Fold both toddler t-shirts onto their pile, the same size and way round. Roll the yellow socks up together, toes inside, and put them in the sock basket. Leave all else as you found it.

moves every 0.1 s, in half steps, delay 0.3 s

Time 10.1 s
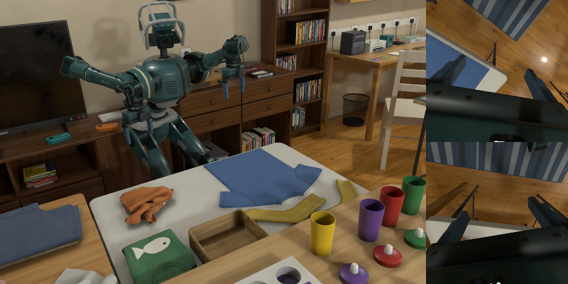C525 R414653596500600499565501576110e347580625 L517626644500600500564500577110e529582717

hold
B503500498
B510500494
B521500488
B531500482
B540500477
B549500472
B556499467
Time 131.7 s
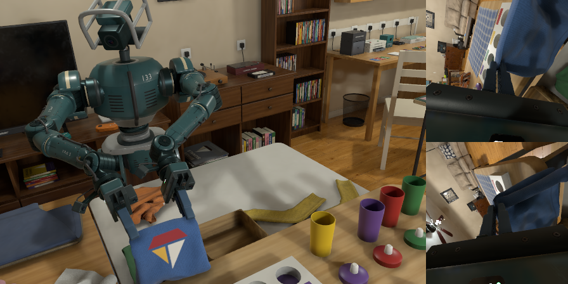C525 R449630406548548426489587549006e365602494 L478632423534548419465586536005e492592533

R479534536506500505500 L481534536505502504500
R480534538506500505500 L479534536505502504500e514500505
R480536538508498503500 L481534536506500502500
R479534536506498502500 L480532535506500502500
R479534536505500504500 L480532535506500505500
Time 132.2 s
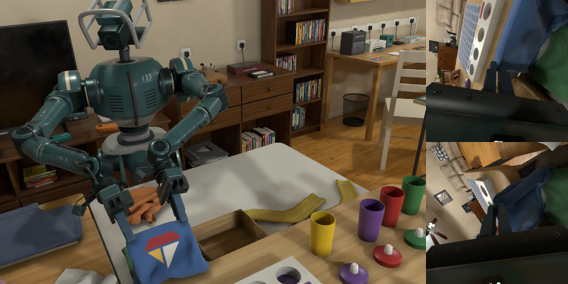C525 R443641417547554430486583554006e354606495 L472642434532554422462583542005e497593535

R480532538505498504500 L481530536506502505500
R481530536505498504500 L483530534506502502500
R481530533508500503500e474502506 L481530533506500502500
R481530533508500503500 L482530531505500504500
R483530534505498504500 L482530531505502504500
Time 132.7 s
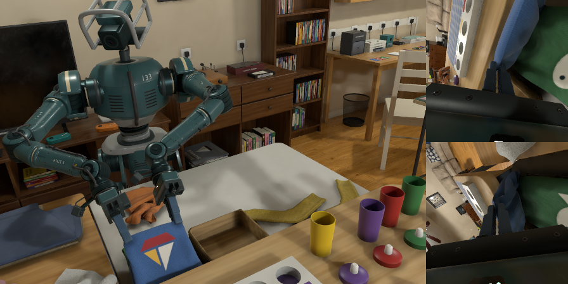C525 R438650427546558433483580558006e346610496 L467651443530559425461579547005e500595537

R484530533505498504500 L482530531505502504500
R484528528506500502500 L484526528506500502500
R490518517 L491516516
R497506508 L495506506
hold
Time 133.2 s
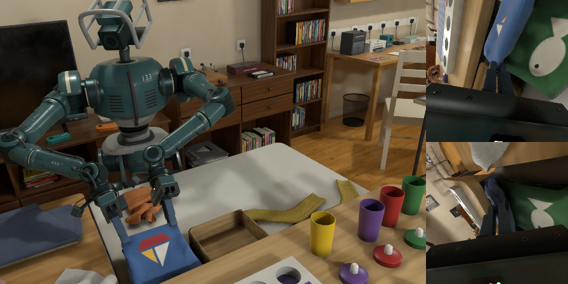C525 R433657434545562436481576562006e340612498 L463658451528563427459576550005e502598537

hold
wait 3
R498504503502498501500 L498504503
R496508509 L496508509502500501500
R492512514502500501500 L495512514
R493514517503500502500 L494512515503500502500
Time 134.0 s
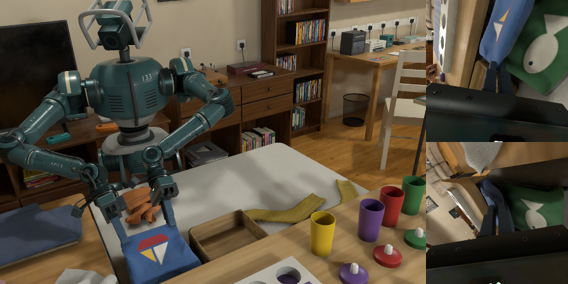C525 R433658436545563437481576562006e339612498 L462659452528563428459576551005e501598537

R491514519503498502500 L491514519
R490516520503498502500 L490516520503502502500
R491520523503500502500 L490518520503502502500
R491520523505500504500 L492520521503500502500
R488520523 L491520523503500502500
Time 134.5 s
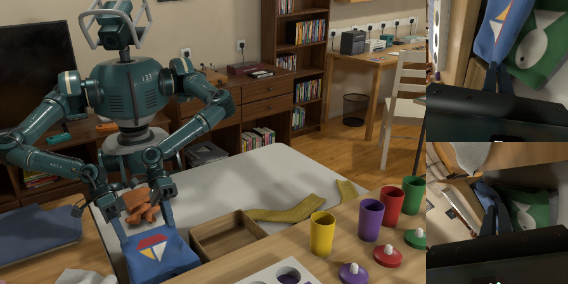C525 R431662441545566439478574564006e337613499 L460663457526566429458574553005e502600538

R489520522503498502500 L491520523503500502500
R489518522503498502500 L491518523504500501500
R490516520503500502500 L490516520504500501500
R490516520 L489516519503500502500e500498500
R491516519503500500500 L491514519
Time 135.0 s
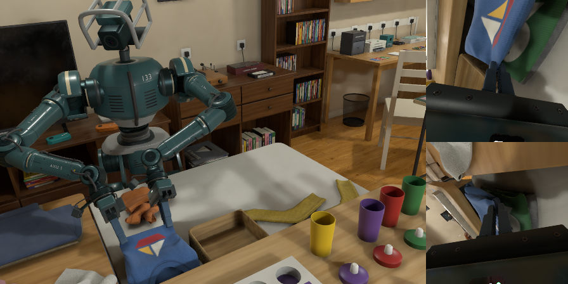C525 R428667447544569442476571566006e334615501 L458668463525568431457571555005e503602538

R492512514 L492512514502502501500
R495508511502498501500 L495510511
R496506505 L498506506502500501500
R499502502502500501500
hold
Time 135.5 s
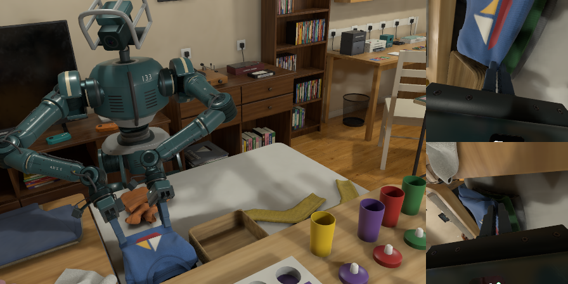C525 R426671451544570443475570567006e331617502 L456671467524569432457570557005e503603538

R500500500
hold
R500502500 L499502502
R499504504498500499500 L499504504
R498506506498502499500 L497506508501500498500
R498506506498502499500 L499506509500500497500
R498504506498502499504 L498506506498500499510
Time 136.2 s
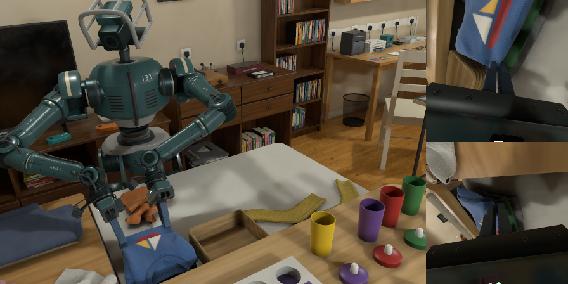C525 R426671451544570443476570567006e331617502 L456671467524570432456570557005e503603538

R499502504498500499500 L499504504500500500506
R499500502500500500511 L498504506502500501514
R499500502500500500500
R498496503 L499496502
R495494506 L496492505
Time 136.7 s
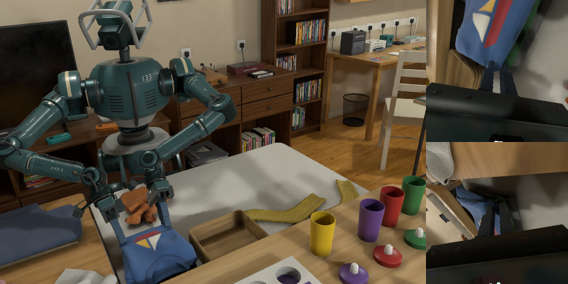C525 R425672453544569442477571567019e331618503 L455672469524569432457571556014e503604538

R495490511 L495488511
R491484516e487484501 L493484517
R487480518e483484503 L492480521
R486478519 L492478524
R486478522 L492478524
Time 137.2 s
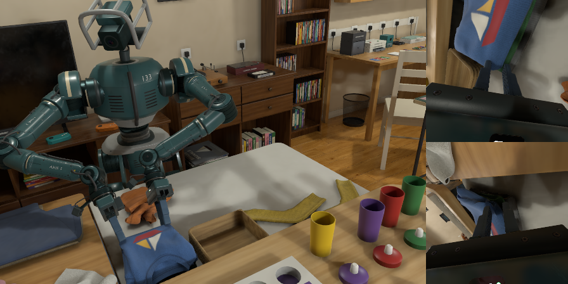C525 R424670454544568442477571566022e328617503 L454670471524569432457571556022e504602539

R485476517505500504500 L496476522504500501500
R485476514509498504506 L499476522509500504506
R480474510511498505500 L504474522511502505500
R476474510511498505500 L507474525511502505500
R472470504510498507500 L510472527511502505500
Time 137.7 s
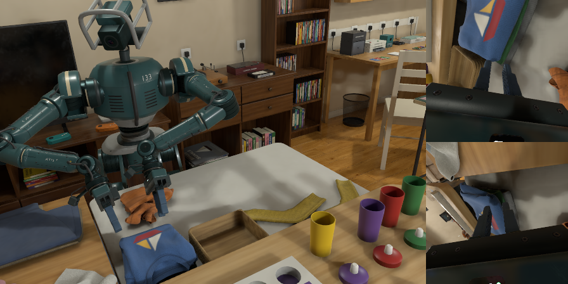C525 R421664459543570443476569568022e324613504 L453664477524571433457569558022e506599540

R469470502510498507512 L513470527511502505506
R466470500511498505500 L516468529511502505500
R463468500513498507500 L519466529511502505500
R458466497513498507500 L522466531513502507500
R458464494511498505506 L524466532513502507506
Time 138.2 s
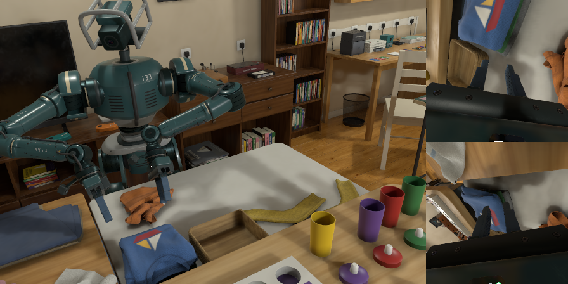C525 R413656461540578451471561574033e318606506 L455656484519578440455561565034e514593544

R456464493511498505500 L526464532511500505500
R457464491510498507500 L528464530509500504500
R472478494 L516478519
R491492499 L505492506503500502500
L501500498502500501500
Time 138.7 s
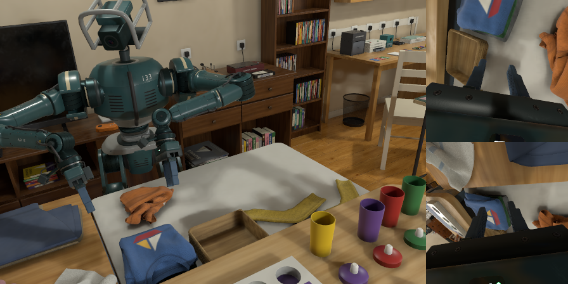C525 R402647460536584461467551579040e312599510 L462647493513585448452551572040e523587553

L501500498
L499502502
L489502505502494501500
L480502508502488504500
L470502510503484507500
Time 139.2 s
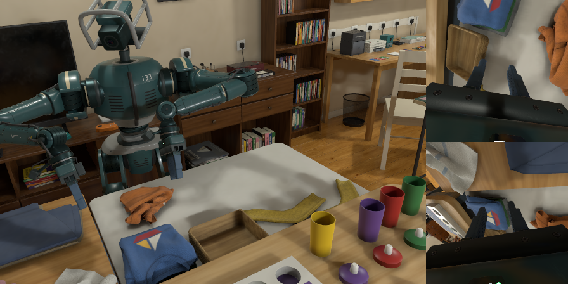C525 R399645460535585462466550580040e311599510 L463645494512586450452549573040e524586554

L465504514504480508500e470496473
L459506515506478509500
L458506517506476509500
L456510520506474512500
L452510522506472512500
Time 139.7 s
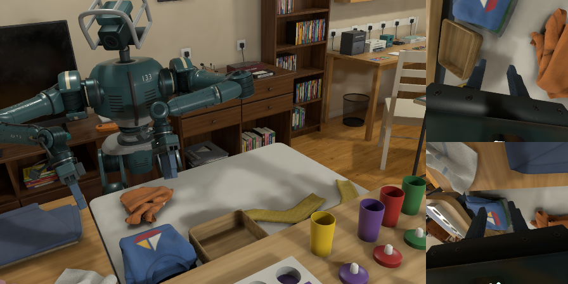C525 R399645460535585462466550580040e311599510 L456645497514588454440544567040e517586548

L451512524506470512500
L450514525506468512500
L451516526507468515500
L453518528507468515500
L454518529508466513500
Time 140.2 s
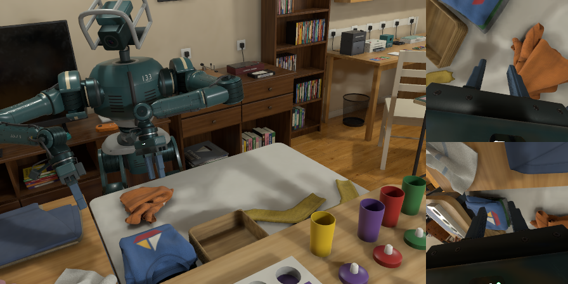C525 R399645460535585462466550580040e311599510 L442648503516592464419532548040e507590540

L455518531508466513492
L458518534507466515500
L461520533505464514500
L464524533502464511500
L464526533500464510500
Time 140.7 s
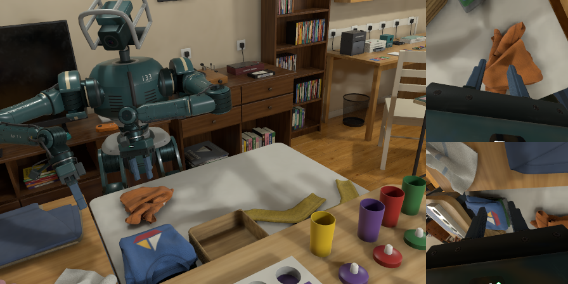C525 R399645460535585462466550580040e311599510 L431653511514596475405520524035e498597535

L465526534500466510500
L468526534500466510500
L470528530500468507500
L473530530500470507500
L476530530500470507500
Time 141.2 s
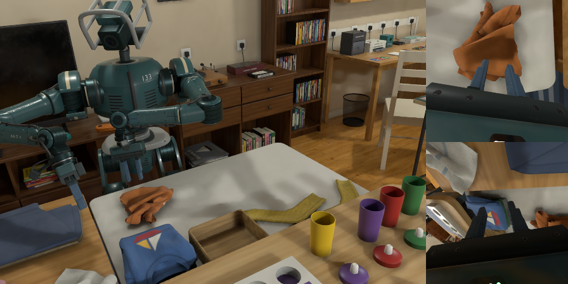C525 R399645460535585462466550580040e311599510 L421660521511597481401509488032e490604533

L478528526500472507500
L481524523500476507500
L484522523500480507500
L488520521501482506500
L491516516500484503500
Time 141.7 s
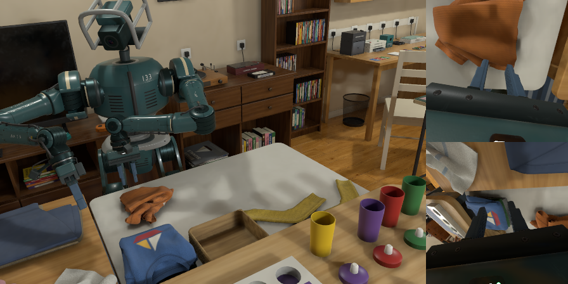C525 R399645460535585462466550580040e311599510 L415667528510598483407503462032e484612533

L494510508500492503500
hold
L500500500500500500500
hold
L500502500
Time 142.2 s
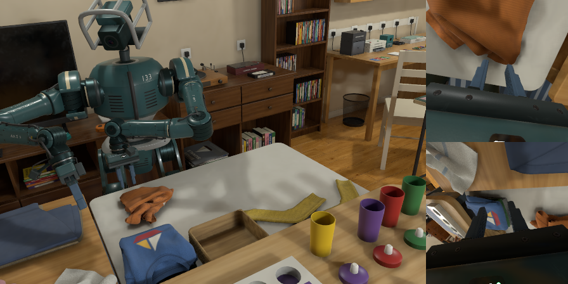C525 R399645460535585462466550580040e311599510 L412671532508598484412500453032e483616534

L500508500
L500514500502500501500
L500518500503500502500
L498522499
L498524499502500501500
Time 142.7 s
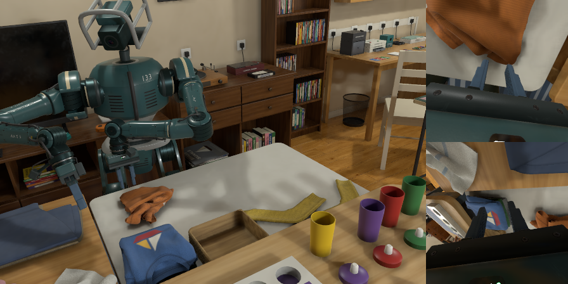C525 R399645460535585462466550580040e311599510 L412672532508599485412500453032e483617534

L500524500504500501495
L502522497
L505520494
L504516491
L504510491
